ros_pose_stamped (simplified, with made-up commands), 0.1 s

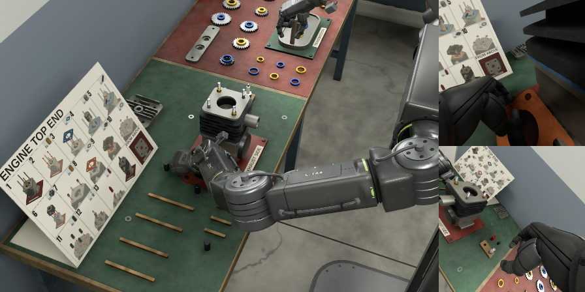R 450 -296 1072, 0 1 -100, 97 25 1, 16, tips 13 19 104, 13 60 105, 5 36 62, -8 34 55, -18 33 50. L 606 34 815, 0 -37 -93, -100 1 0, 9, tips 14 -23 91, 15 -53 92, 5 -37 55, -8 -33 50, -17 -34 45. Base. Camera 171 929 1954, 25 -64 -73, -93 -37 1
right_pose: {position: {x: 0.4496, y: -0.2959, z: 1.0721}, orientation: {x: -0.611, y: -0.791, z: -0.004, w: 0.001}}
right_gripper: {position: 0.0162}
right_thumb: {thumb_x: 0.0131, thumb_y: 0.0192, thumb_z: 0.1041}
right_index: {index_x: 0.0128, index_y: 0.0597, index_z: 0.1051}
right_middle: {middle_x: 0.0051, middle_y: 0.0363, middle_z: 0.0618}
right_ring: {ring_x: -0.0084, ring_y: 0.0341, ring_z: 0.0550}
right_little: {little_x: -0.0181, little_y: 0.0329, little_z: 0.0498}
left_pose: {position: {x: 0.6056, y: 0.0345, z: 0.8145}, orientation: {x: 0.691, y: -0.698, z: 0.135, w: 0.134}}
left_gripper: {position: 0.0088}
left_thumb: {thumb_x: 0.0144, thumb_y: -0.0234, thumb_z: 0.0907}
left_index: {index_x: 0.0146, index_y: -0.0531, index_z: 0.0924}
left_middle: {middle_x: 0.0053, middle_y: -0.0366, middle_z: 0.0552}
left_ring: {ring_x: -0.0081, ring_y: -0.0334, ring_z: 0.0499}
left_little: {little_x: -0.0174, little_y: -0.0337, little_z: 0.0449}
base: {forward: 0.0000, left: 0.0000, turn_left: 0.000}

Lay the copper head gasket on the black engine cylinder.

right_pose: {position: {x: 0.4496, y: -0.2957, z: 1.0722}, orientation: {x: -0.611, y: -0.791, z: -0.004, w: 0.001}}
right_gripper: {position: 0.0164}
right_thumb: {thumb_x: 0.0130, thumb_y: 0.0194, thumb_z: 0.1040}
right_index: {index_x: 0.0128, index_y: 0.0599, index_z: 0.1050}
right_middle: {middle_x: 0.0048, middle_y: 0.0368, middle_z: 0.0616}
right_ring: {ring_x: -0.0084, ring_y: 0.0340, ring_z: 0.0550}
right_little: {little_x: -0.0179, little_y: 0.0330, little_z: 0.0499}
left_pose: {position: {x: 0.6063, y: 0.0351, z: 0.8156}, orientation: {x: 0.689, y: -0.696, z: 0.142, w: 0.143}}
left_gripper: {position: 0.0000}
left_thumb: {thumb_x: 0.0144, thumb_y: -0.0265, thumb_z: 0.0886}
left_index: {index_x: 0.0156, index_y: -0.0472, index_z: 0.0894}
left_middle: {middle_x: 0.0053, middle_y: -0.0366, middle_z: 0.0555}
left_ring: {ring_x: -0.0082, ring_y: -0.0343, ring_z: 0.0492}
left_little: {little_x: -0.0171, little_y: -0.0342, little_z: 0.0444}
base: {forward: 0.0001, left: 0.0000, turn_left: 0.000}
